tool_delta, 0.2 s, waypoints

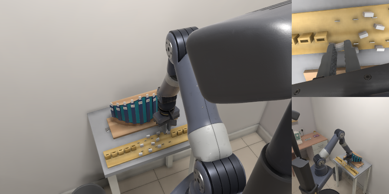R 55 918 753, 0 100 0, -85 0 -53, 16. Base. Camera 976, -3 68 73, 100 4 0

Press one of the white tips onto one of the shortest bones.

R476480462500500486485 B500500500
